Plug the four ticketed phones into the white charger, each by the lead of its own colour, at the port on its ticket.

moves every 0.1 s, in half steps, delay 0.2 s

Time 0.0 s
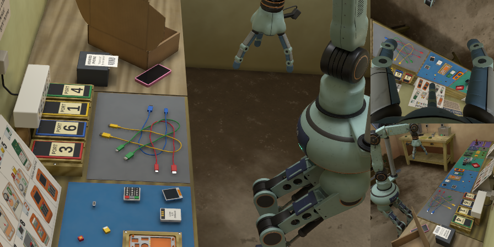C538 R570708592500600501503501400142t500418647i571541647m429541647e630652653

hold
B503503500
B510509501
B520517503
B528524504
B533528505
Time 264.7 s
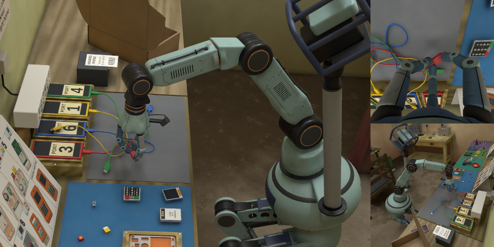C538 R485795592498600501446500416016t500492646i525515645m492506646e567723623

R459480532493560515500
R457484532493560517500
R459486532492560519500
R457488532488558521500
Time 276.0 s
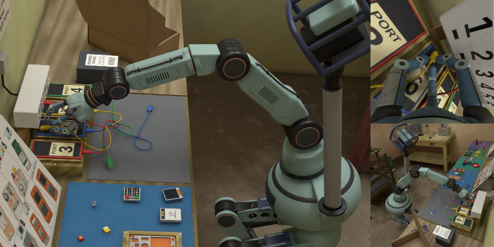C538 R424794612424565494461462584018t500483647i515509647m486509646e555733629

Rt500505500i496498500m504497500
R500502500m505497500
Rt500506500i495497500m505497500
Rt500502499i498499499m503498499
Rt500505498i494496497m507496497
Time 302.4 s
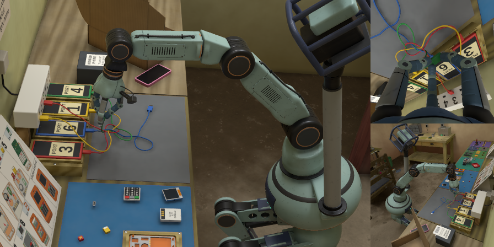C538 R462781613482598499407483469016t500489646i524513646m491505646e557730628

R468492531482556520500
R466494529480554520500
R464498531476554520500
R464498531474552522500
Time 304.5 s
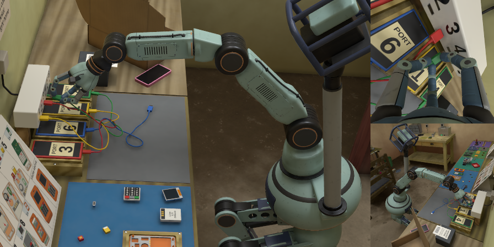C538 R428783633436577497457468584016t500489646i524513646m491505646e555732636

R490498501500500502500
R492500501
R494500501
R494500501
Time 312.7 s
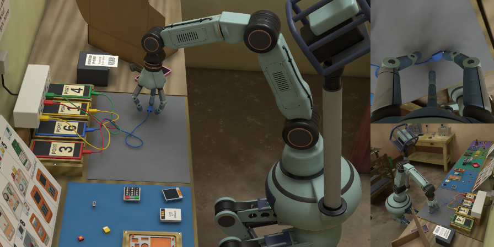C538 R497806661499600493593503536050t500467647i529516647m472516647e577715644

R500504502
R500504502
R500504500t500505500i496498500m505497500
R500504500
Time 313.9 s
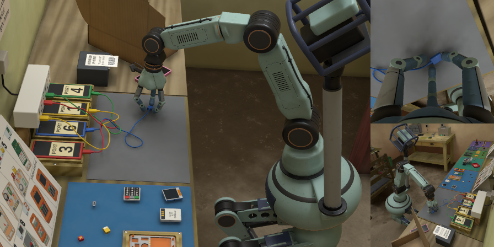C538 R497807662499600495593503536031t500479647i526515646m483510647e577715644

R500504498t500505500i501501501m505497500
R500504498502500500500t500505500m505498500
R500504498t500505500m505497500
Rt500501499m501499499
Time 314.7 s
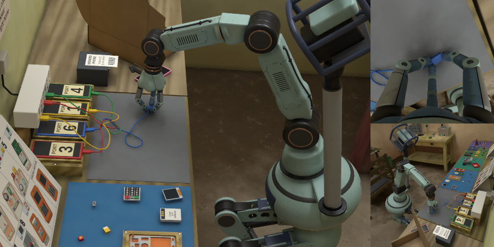C538 R497807662500600499593500536020t500488646i526515646m490505647e577715643

hold
hold
R498498500
R492490499498496500500
R482472498498488500500
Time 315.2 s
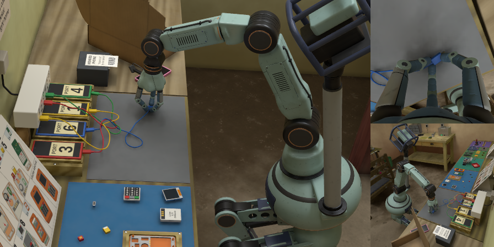C538 R497807662500600499593500536016t500489645i524514645m491505646e576715643

R472456496500478502500
R457448494500464502500
R447448492500452502500
R441456493502446506500
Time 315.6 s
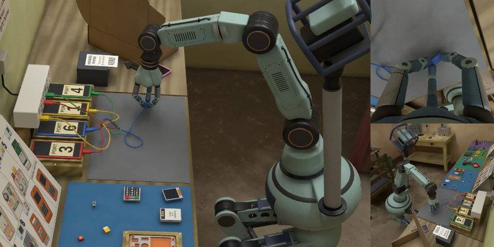C538 R494801662500600498590501544016t500489645i524513646m492505645e575716643

R441464493503442510500
R441470493503442514500
R441476493506444520500
R443480491506444524500
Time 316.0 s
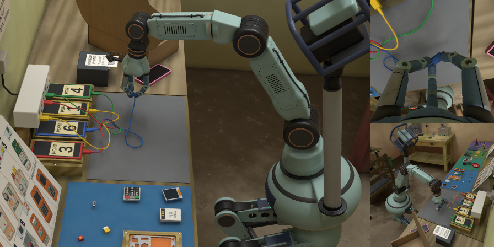C538 R481791660497600499565503576016t500489645i524513646m492505645e568721644

R443482491508446525500
R443486491510448527500
R443488491512448529500
R441490491517450531500
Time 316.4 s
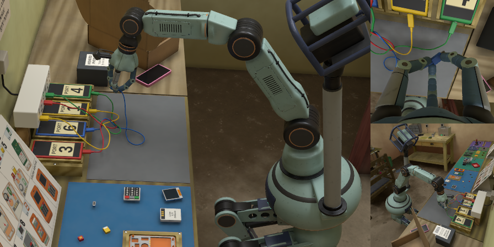C538 R468787658481598499527506596016t500489645i524513646m492505645e565723644

R439492491519452533500
R437494491519454533500
R433496492521454534500
R425498490523460532500
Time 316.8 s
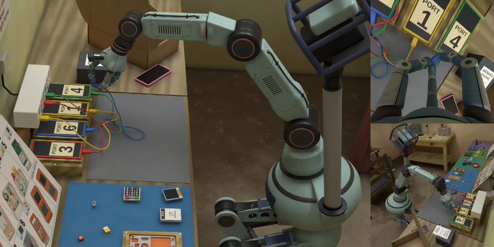C538 R454784656460592499488496599016t500489645i524513646m492505645e564724643

R423498492523466530500
R427502492516476523500
R439502495509484515500
R457502496505492510500
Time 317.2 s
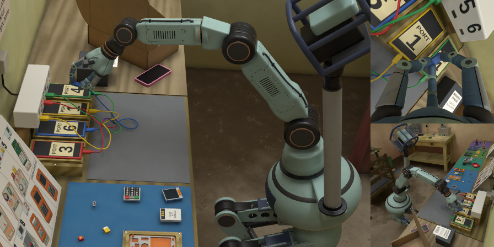C538 R437783654441581498462474589016t500489645i524513646m492505645e560727643

R478502498
R492500499
hold
hold
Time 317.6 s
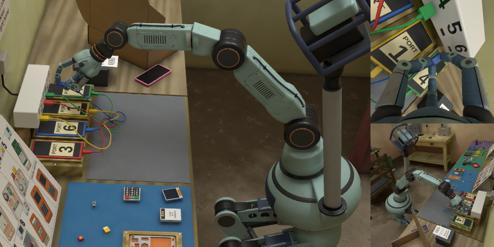C538 R427783653435576497458467584016t500489645i524513646m492505645e554733644

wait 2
R498500502
R494498502
R492498501
R492498501500500498500
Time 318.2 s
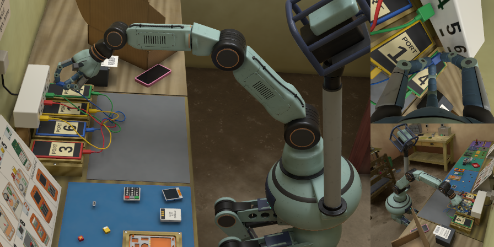C538 R427784653435576497458467585016t500489645i524513646m492505645e554734644

R490498501
R490500503
R492500501
R494500501
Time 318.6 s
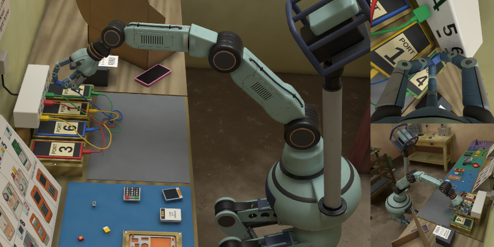C538 R425783654436577497457468585016t500489645i524513646m492505645e551736644

R496500498
R496500500
R496500500
R496500500
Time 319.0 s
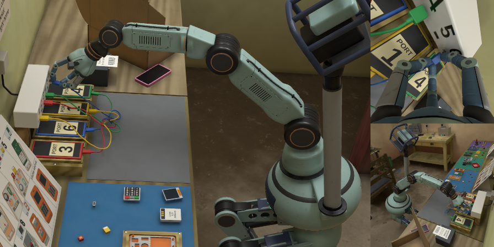C538 R424783654436577497457468585016t500489645i524513646m492505645e550738645

hold
hold
Rt500508496i490495496m512494494
R498498500500500502500t500509496i488494496m513493493
R498498500499500506500i488494495
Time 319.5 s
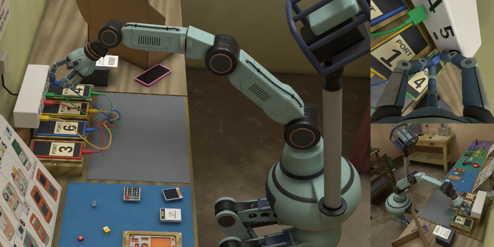C538 R423783654436577497457468585016t500489645i524513646m492505645e550739645

R500494498499500508500t500510495m513493492
R500492498499500510500i488494495m514493492
R500490500499500512500
R498492500499500512500
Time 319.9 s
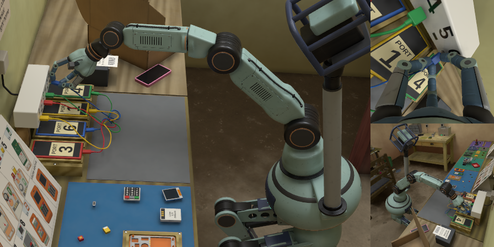C538 R423783654433574496459467585012t500489645i519511644m492504646e551737645

R498492498501500510500
R496492498501500510500
hold
R494496499
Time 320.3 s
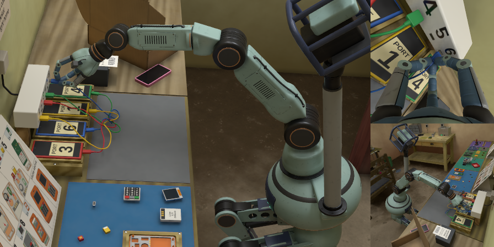C538 R424781654427569496461463585006t500490645i512507641m493505646e555733644

hold
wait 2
Rt500511495i499499499m515491491
R492498497i498499499m516490490
R490498497t500511495
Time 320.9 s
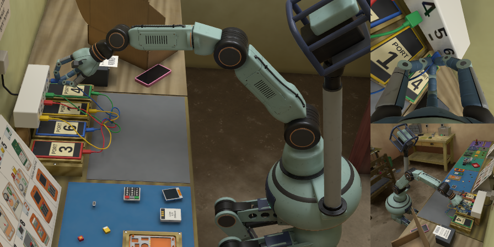C538 R423780654426567496462463585006t500490645i512507641m492505646e555732644

R488498495t500511495i498499500
R488498495
R490500497
Rt500512494i499499499m518489489
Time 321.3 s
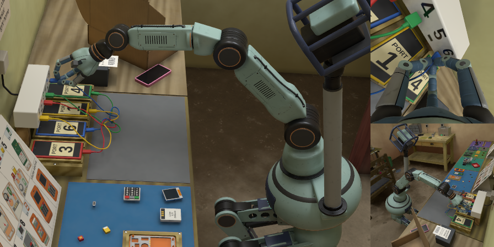C538 R423780653426568496462463585004t500491645i510506640m492506646e555733644

hold
hold
R494500499t500510495i500500501m516490491
R496500498t500502497i503502503m506496495
R498500498t500493500i507504506m495502499
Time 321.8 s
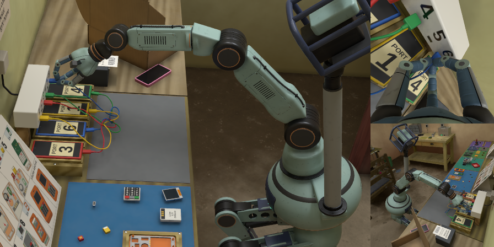C538 R423780653426568497462463585003t500491646i509505640m492505647e554733644

Rt500490501i507504506m491505500
R500500498t500490502m490506501
Rt500494501
Rt500499500i501501500m498501500
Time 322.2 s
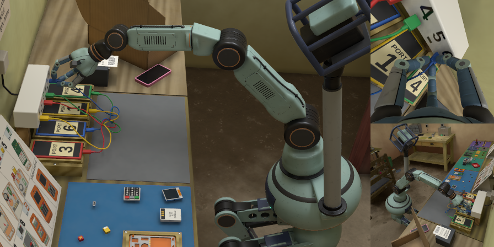C538 R422780653426567496462463585017t500483646i515509646m487508646e555733644

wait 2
R504494500
R510486499
R524472496
R535458491500500496500t500494500i506503500m495503500
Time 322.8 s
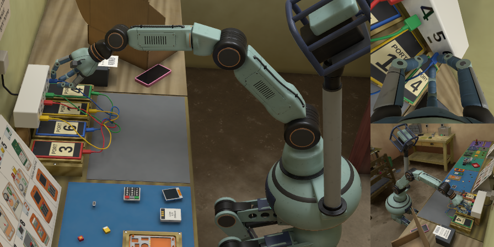C538 R423780653426567496462463585023t500480647i517510647m483510646e555732644

R553450482499500492500t500482500i516509500m485509500
R564448473501500488500t500477500i520512500m480512500
R575450466501500484500i516509500
R575460462500500482500m491505500
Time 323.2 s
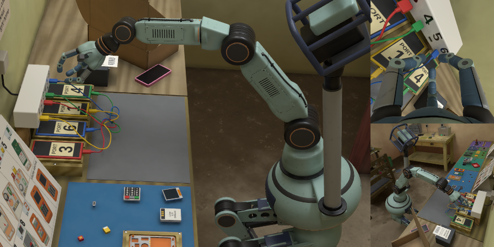C538 R430772651428569496461464585037t500473647i522513647m477513646e562726642

R567472462501500484500t500497500
R555482467501500488500
R538492479
R523498488500500496500
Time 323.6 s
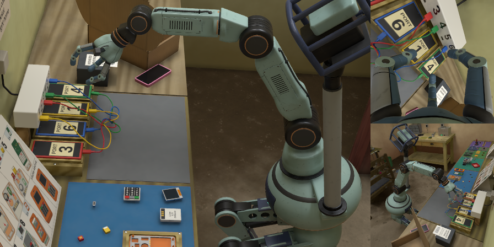C538 R446763643436577497458468585071t500456647i538522647m462522647e573717639

R509500493
hold
hold
hold
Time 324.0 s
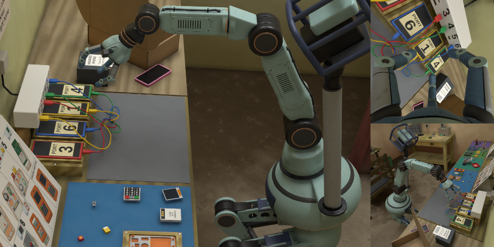C538 R452762640438579497457469585072t500456647i538522647m462522647e578715638

R502504502t500512500i490494500m510494500
R506510501
R510518503500500502500t500513500i489494500m510494500
R512526503498498504500t500513500i489494500m511494500
R512530505499498506500t500513500i489494500m510494500
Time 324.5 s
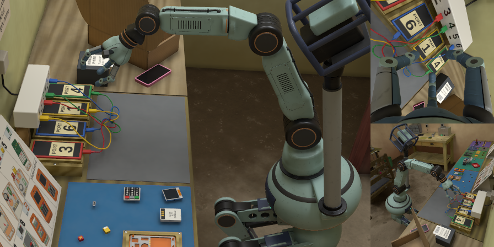C538 R453763640438579497457469585056t500465647i532518647m468518647e578714638

R513534507499498508500t500511500i489494500m511494500
R513534507499498508500i495497500m505497500
R511536507501500506500i495497500m505497500
R506536505501500506500t500504498i495497498m504497498
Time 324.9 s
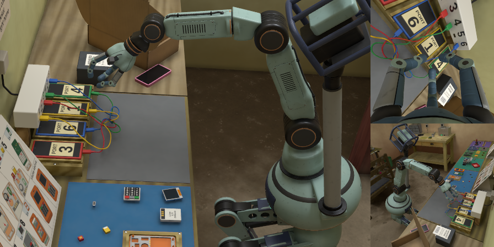C538 R456769641435576495457468584027t500480647i519511647m480511647e583712638

R506536505499498506500t500500499i498499500m502499500
R506536505t500499500
R502536506500500504500
R500538504
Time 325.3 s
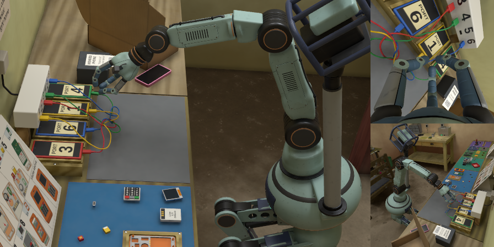C538 R457777642431572494458466584016t500484646i514508646m485508646e585711638

R500536504500498502500
R498536504
R496536504
R494534502
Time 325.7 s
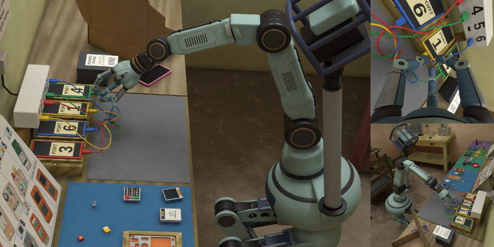C538 R458785643429571494458465584019t500483646i515509647m485509647e583712638

R496532500
R496524500
R496514500
R498506500
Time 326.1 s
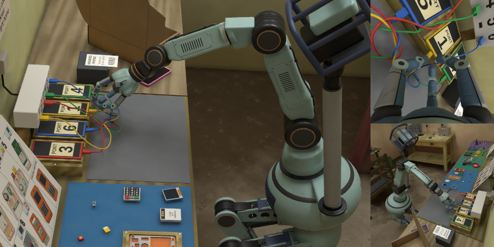C538 R457792644429571494458465584019t500483646i515509647m485509647e580713639

R500502500
hold
hold
R500502500
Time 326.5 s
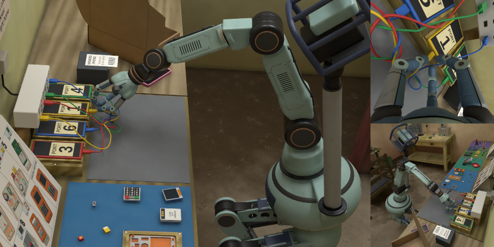C538 R457794644429571494458465584019t500483646i515509647m485509647e579714639

R500506500
R498512500502498500500
R498516500
R498516500500498500500
R500516498
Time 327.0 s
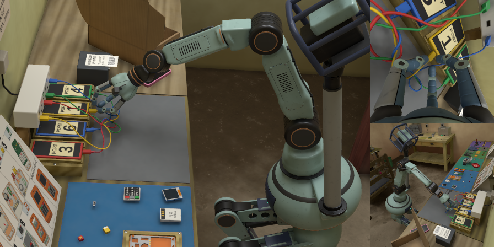C538 R456796644430571494457464583019t500483646i515509647m485509647e578714639

R500514500500498500500
R500510500
hold
hold
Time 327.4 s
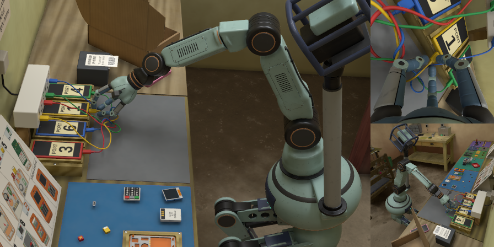C538 R456799643430571493456464582019t500483646i515509647m485509647e577715639

hold
Rt500505500i495497500m505497500
hold
Rt500505500i495497499m505497499
Rt500505500i495497499m505497499
Rt500505500i497498500m505497500
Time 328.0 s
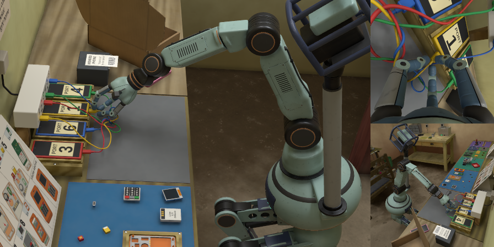C538 R456800643430571493456464582012t500486647i512507647m488507647e577715639

Rt500499500i499500500
Rt500503498i496498498m503498498
Rt500508496i491495495m507496495
Ri490494495m508495495
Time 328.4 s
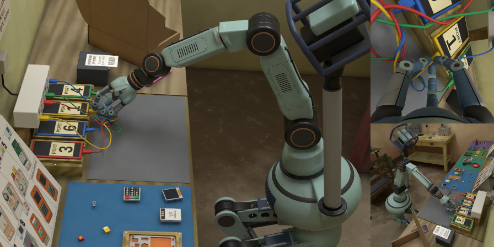C538 R456800643430571493456464582006t500489648i510506648m491505648e577715639

Rt500508497i491494495
hold
hold
hold
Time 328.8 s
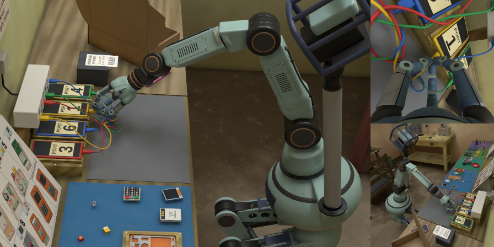C538 R456799643429570493456464582003t500490647i508505646m492505647e577715639

hold
R498504498
R496504498
R494502499
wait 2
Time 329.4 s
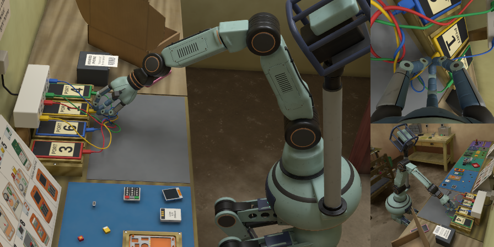C538 R456799643429570493456464582003t500490647i507504646m491505647e577715639

hold
R494504499
hold
R492504499
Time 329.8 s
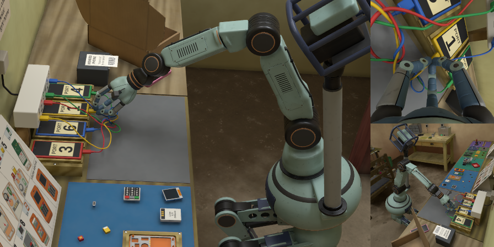C538 R456799643429571493456464582002t500490647i506504646m491505647e577715639

R490502499
R490502499
hold
hold
